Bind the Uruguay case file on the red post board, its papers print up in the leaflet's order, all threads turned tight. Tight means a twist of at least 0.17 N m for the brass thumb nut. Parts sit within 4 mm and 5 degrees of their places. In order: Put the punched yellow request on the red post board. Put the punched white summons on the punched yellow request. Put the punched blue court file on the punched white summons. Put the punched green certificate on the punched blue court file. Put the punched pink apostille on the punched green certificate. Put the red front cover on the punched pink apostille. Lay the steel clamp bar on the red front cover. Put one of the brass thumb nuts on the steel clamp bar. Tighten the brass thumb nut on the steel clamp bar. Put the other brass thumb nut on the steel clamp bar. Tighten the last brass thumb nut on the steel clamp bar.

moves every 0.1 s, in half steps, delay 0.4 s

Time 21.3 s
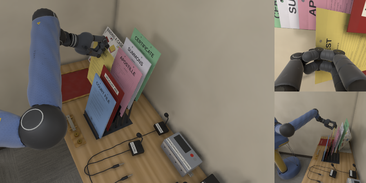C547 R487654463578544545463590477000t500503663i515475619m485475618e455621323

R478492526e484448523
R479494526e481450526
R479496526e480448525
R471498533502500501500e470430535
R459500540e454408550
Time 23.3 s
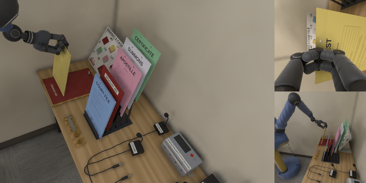C547 R430675477575549545458587475000t500503663i515475619m485475618e415563372

R497496498499500502500
hold
hold
hold
R506508502498502506500
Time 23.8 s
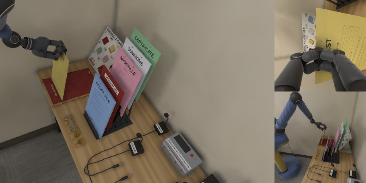C547 R429681476575549545458587474000t500503663i515475619m485475618e413563376

R517518507495502511500
R536524519490502517500
R552524530488500523500
R565532540485500528500
R573540543482500532500
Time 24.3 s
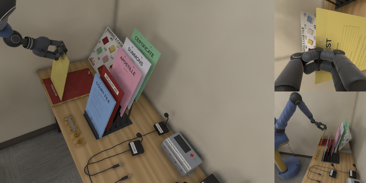C547 R430683477573552543455585474000t500503663i515475619m485475618e414564376

R570548543481498533500
R567554541481498533500
R560560536481498533500
R554566531481500533500
R546570526481500533500
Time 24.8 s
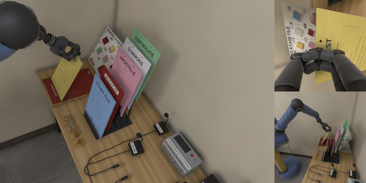C547 R448695487557576532434565462000t500503663i515475619m485475618e431581368

R535572520483500534500
R525574513483500534500
R517576507481500533500
R508578503482500532500
R500574500483500530500
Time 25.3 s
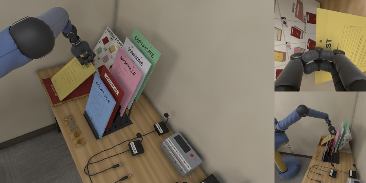C547 R461712495533593518420537453000t500503663i515475619m485475618e435591376

R496564495487500525500
R494550495490500520500
R495534494492500514500
R495520494496500509500
R495508496
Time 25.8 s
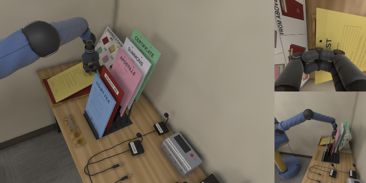C547 R464734497504600500414504450000t500503663i515475619m485475618e433604393

hold
hold
hold
hold
R501502506499498504500
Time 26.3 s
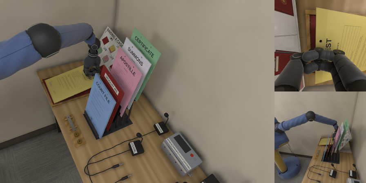C547 R462742496494600495414493450000t500503663i515474619m485475618e432610400

R502508511498498506500
R500510510
R499506502498500503500
R500502497
R497502498500500503500
R497508498499500504500
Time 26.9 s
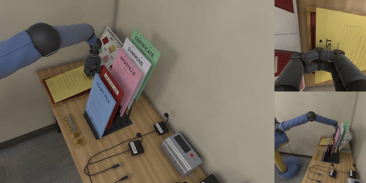C547 R463744498492599494414490449000t500503663i515474619m485475619e430612404

R500510497498500506500
R498504499
hold
hold
hold
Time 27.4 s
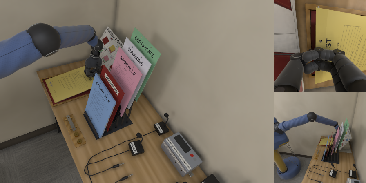C547 R463747498488599492415485449000t500503663i515474619m485475619e429615408

R500496497500500500500
hold
Rt500489508i500500499m500499501
R497496498t500487506
Rt500491501
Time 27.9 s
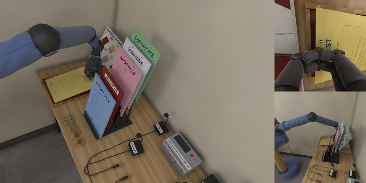C547 R463747498487599492415485449000t500503663i515474619m485475619e429615408

Rt500491501
Rt500491500
Rt500491500i500500501m500500499
Rt500491500
Rt500491499
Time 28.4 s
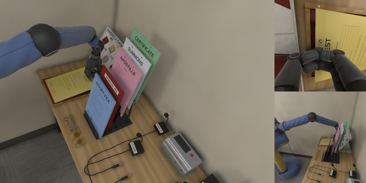C547 R463747498487599492415485449000t500491667i515475619m485474620e429615408

Rt500491499
Rt500493499
Rt500499498
Rt500507497
Rt500515496
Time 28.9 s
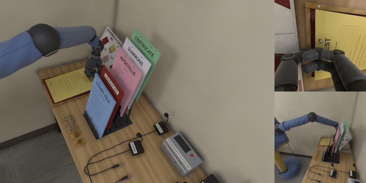C547 R463747498487599492415485449000t500477667i515474619m485474619e429615408

Rt500517494
R498494496501500496500t500518494
R500494497504500491500t500511495
R500496500507498490500t500500498
R502496501507498490500t500492500m500501501
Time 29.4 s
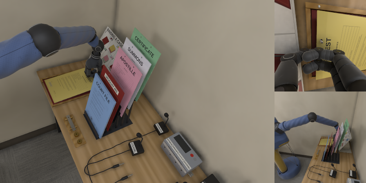C547 R463747498487599492415485449000t500484664i515474619m485474619e429615408

R502496501507500490500t500492500i500501499
R502496501507500490500t500492500m500502502
R500498500507500490500t500492500m500501501
R500496500507500490500t500492500i500500501m500500499
R501498498505498489500t500496500m500499499
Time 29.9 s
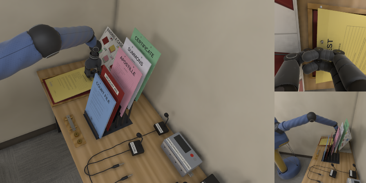C547 R464747498494600496415493448000t500488661i515474619m485475619e431614404

R503496500505498489500t500503502
R502496501507500490500t500506502
R502496501507500490500t500506503
R500492500507498490500
R500482500508500489500
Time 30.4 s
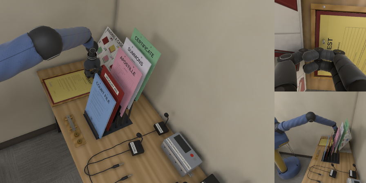C547 R465748499504600502415505447000t500478661i515475619m485475619e433612399

R498462496509500484500t500501498e512492474
R495440496511500481500e510480465
R486416492512500479500
R481398486514500478500
R483388483514500478500
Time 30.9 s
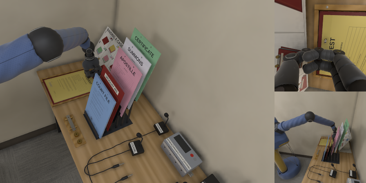C547 R466744500515599509416517448000t500484664i515475619m485475619e436610393

R494388478511502481500
R504388478508500486500
R513388475507500487500
R514388473505500489500t500500501
R515388472505500489500e498470454
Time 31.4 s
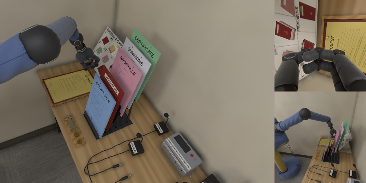C547 R464718497533592521422539452000t500485662i515475619m485475619e438597377

R515388472504502488500t500500502e496472458
R515388472504502488500t500499502e493470458
R514388473505500489500
R514388473505500489500t500499502
R515388472505502489500
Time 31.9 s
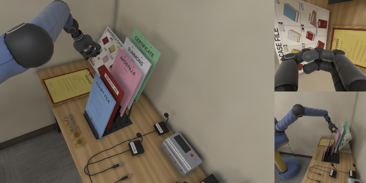C547 R468689490542587527426550455000t500485663i515475619m485475619e438587361

R514386473507502487500
R514388473507500487500
R518390471507500487500
R523392465507500487500
R529400457508502486500
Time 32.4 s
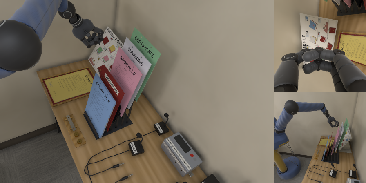C547 R473660483550580532431559458000t500483666i515475619m485475619e434578348

R541414443509502484500e480470436
R554432433509502484500e485478422
R562452421510500483500e490490411
R566474415509500484500e492502408
R570484413509502484500e503520406
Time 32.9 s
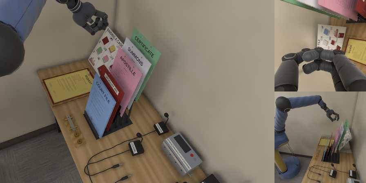C547 R481633473559572537439570463000t500483666i515475619m485475619e430570332

R571488415509502484500e515540407
R571492415509500484500e518548407
R572492417509500484500
R574492425507502487500
R572498438504502491500
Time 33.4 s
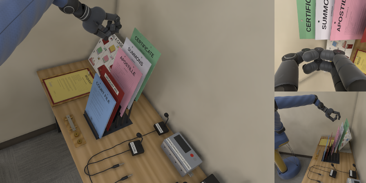C547 R500626451569559542450581470000t500483666i515475619m485475619e429572307

R556502459e522550466
R542500473e521544481
R521500488e514526495
hold
hold
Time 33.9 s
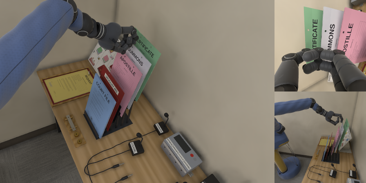C547 R520625433574550545457587474000t500483666i515475619m485475619e431583289

hold
hold
hold
hold
hold
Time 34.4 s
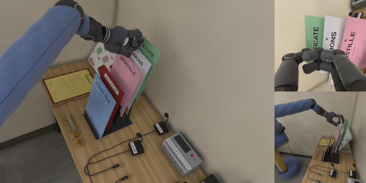C547 R522626432574550545457587474000t500483666i515475619m485475619e432585288

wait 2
R511510508501500498500
R524524515502500497500
R521532515
R507526507
R494520498
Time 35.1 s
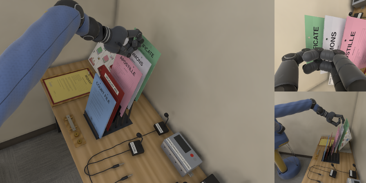C547 R523626433574550545458587474000t500483666i515475619m485475619e433586288

R489512495501500498500t500500499
R490506493504500495500
R492504494504500495500t500500501
R490504493504500495500t500500501
R492500494504500495500
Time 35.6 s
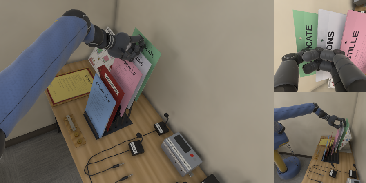C547 R526634434575548545459588475000t500483666i515475619m485475619e436589289

R494500495502500497500
hold
hold
hold
Rt500515497
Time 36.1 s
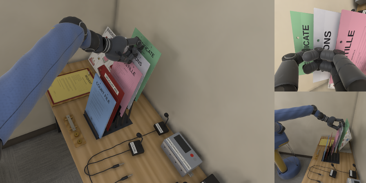C547 R525635433577544546462590478000t500483666i515475619m485475619e435590286

Rt500518493
Rt500517492
Rt500517491
Rt500516491
Ri500499500
Ri500498500m500499501
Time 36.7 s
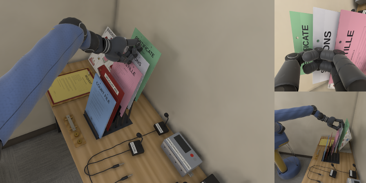C547 R525636433577544546462590478000t500495663i515475619m485475619e435590286

Ri500497500m500498502
Rm500497502
hold
hold
R496490505
R495482511501500498500
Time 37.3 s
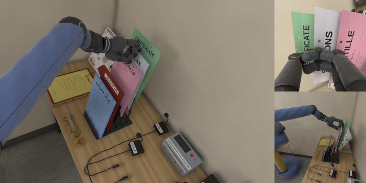C547 R525635433577544546462590477000t500499663i515473618m485474619e435590286

R486476522
R477478535
R464484553
R455492566
R447496580
R445496586
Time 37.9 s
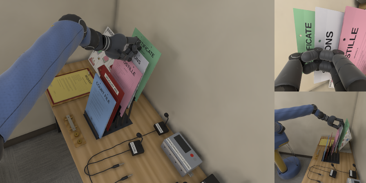C547 R523632437577543547463590478000t500500663i515473618m485473619e436589291

R445496583e522508585
R448494576e522514582
R450494573
R451496571
R450494573
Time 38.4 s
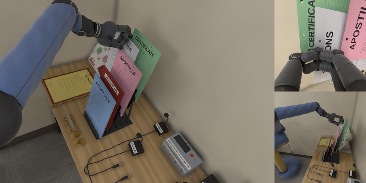C547 R511632458577544546463590478000t500500663i515473618m485473619e440587310

R450494573
R449494574500500500500
R440502573
R428508569
R417520551
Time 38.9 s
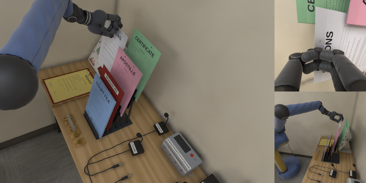C547 R498631478577543546463590478000t500500663i515473618m485473619e438582332

R407532529499498502500
R406544501498498503500
R408552478
R412554464499500504500
R413554460498500506500
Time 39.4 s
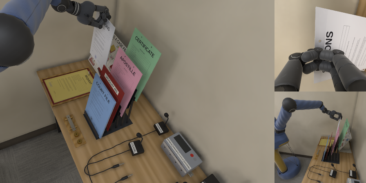C547 R482634495578543546463590478000t500500663i515473618m485473619e431574349

R414556458496500505500
R413558457495500504500
R414556458496500505500
R414554458496500505500
R420556460
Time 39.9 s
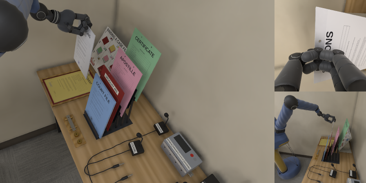C547 R456650490576546547461589477000t500500663i515473618m485473619e426569356

R425558463496500505500
R442560471e470488548
R462558480e473492547
R479548488
R491536491
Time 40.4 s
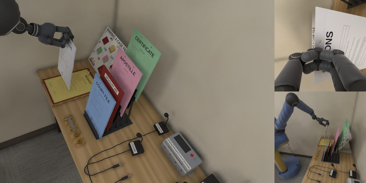C547 R434666480574548546459588475000t500500663i515473618m485473619e419564366

R496520495
R498504496499500502500
hold
hold
hold
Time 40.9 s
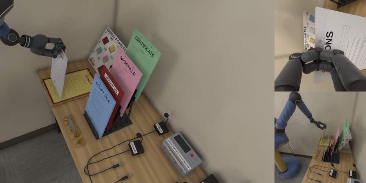C547 R428680476574549546458587474000t500500663i515473618m485473619e414563376

hold
R498506499498500506500
R503514500496498509500
R520520510492498514500
R538520522490498517500
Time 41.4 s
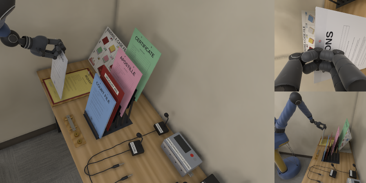C547 R427680476574550546458587474000t500500663i515473618m485473619e414564376

R554524534486500522500
R562528540486500527500
R566538542483498530500
R567546541482498532500
R564552538482500532500
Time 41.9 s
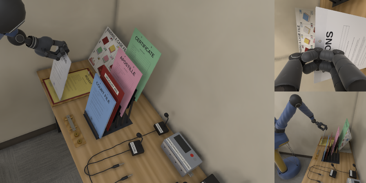C547 R432685479568559543450581469000t500500663i515473618m485473619e423570370

R557556537482500532500
R551560532482498532500
R544564524483498530500
R536566519483500530500
R527568514483500530500
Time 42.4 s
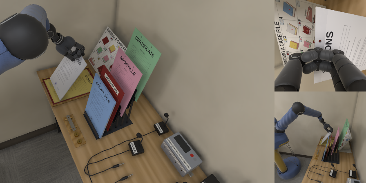C547 R451700491547583530429556457000t500500663i515473618m485473619e436588369

R519572511482500532500
R514572508482500532500
R510568503485500528500
R506564502487500525500
R503554500488500521500
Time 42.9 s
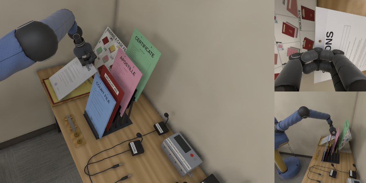C547 R461719497520597514417525449000t500500663i515473618m485473619e436599383

R501544498490500517500
R498528499493500513500
R500518497497500508500
R498506499
hold
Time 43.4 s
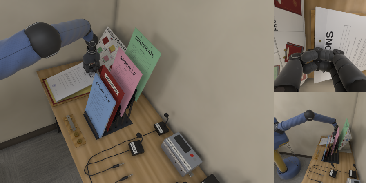C547 R463736498498600500415498448000t500500663i515473618m485473619e433607397

Ri500502501m500502500
Ri500503502m500503500
Ri500504503m500504500
Ri500503505m500503502
Ri500501506m500501503
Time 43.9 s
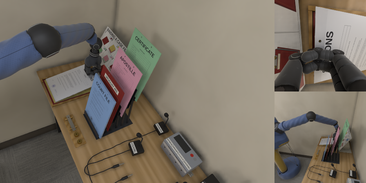C547 R463742498491600496415491448000t500500663i515474618m485473619e432612402

R498496496i500499505m500499505
hold
hold
hold
R498496496
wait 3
R497500498500500503500
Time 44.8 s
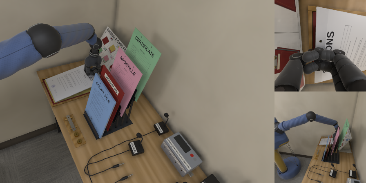C547 R463742498492600496415491448000t500502663i515475618m485475618e432612402

R497504498498500506500
R498506496
R497504498499500504500
R497502498
R497504498500500503500
R498506496498500503500
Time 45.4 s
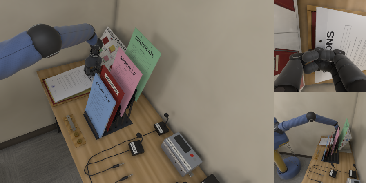C547 R463743498489599495415488448000t500502663i515475618m485475618e431613403

R498512496496500505500
hold
Ri500499502m500499501
Ri500498503m500498501
Rm500497502
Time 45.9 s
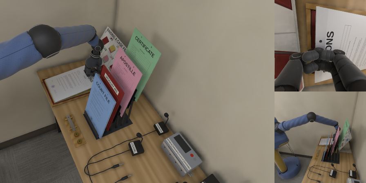C547 R462744498486599494416485448000t500502663i515475618m485475618e430614406

hold
Ri500498503m500496502
R500510497i500498503
R500502497500502500500
R500492497500504497500
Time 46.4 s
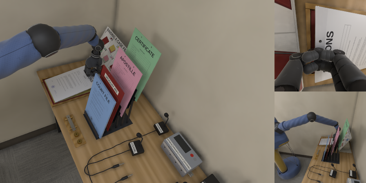C547 R462744498486599494416485448000t500501663i515474617m485475619e430615406

R502486497501504496500
R503480500501502496500i500502502m500502500
R501482498m500503500
Ri500503503m500504500
Ri500502504
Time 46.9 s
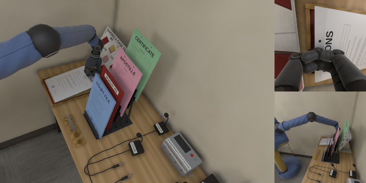C547 R463744498488599494415487449000t500500663i515473618m485473619e431613404

Ri500501505m500502503
Rm500499505
hold
hold
R494498498499500502500i500499501m500499501
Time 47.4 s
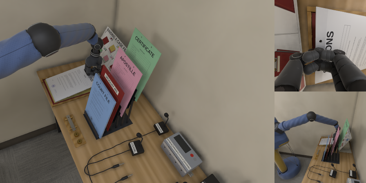C547 R463742498489599494414488450000t500502662i515476618m485476617e430612404

R494504498498500503500i500498502m500498502
R494504498496500505500i500497502m500497502
R497504498i500497502m500497502
R497504498498500503500i500497503
R498504496i500498503m500498503
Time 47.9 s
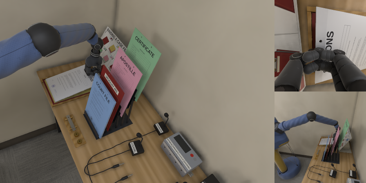C547 R463742498489599494414488450000t500502663i515475618m485475618e430613405

R498508496498500503500
R498512496496500505500
R500514497
hold
Ri500503501m500502501
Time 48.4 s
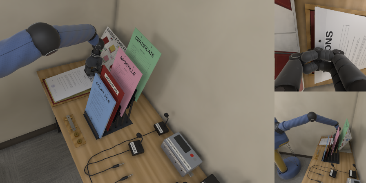C547 R462744498486599492415484450000t500500663i515473618m485473618e429614408

Ri500504501m500503501
R498512496i500504502m500504502
Ri500503506m500502505
R496508495499502502500i500501506m500500505
R496504495501500498500i500499505m500498504
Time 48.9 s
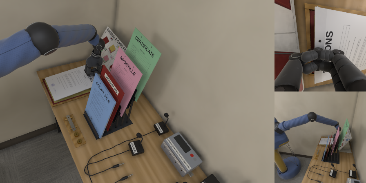C547 R462744498485598491415482450000t500501662i515474617m485474617e428615409

R496498495502500497500e507508493
R495492494502500494500e507506493
R496486495502500494500
R498482496504500495500
R501482498502500497500
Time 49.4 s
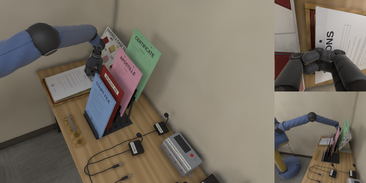C547 R463744498486599492415484450000t500502662i515476617m485476617e429615407

hold
Ri500499502m500499502
Ri500498504m500499503
Ri500498503m500498504
Ri500498503
